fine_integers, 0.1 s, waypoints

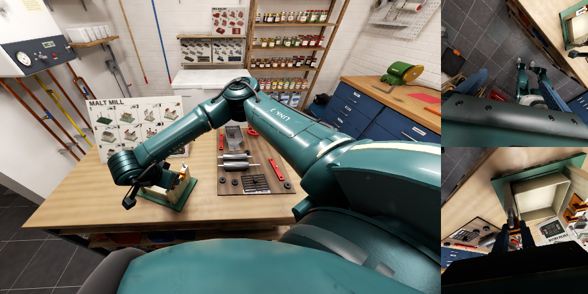R 439 -58 125, 30 -38 -88, 79 62 0, 23. L 298 272 368, 0 0 -100, 0 -100 0, 110. Base. Head -32 43. Camera 100 -44 558, 62 -39 -68, -53 -85 0
43889,-5837,12534,11746,24071,-2960,2282,29795,27150,36763,-31403,-21,52,11000,0,0,0,-5559,7487

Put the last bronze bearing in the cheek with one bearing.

43913,-5828,11470,11872,24161,-3015,0,29865,27056,36718,-31425,-14,-4,11000,-55,-13,2,-5531,7483
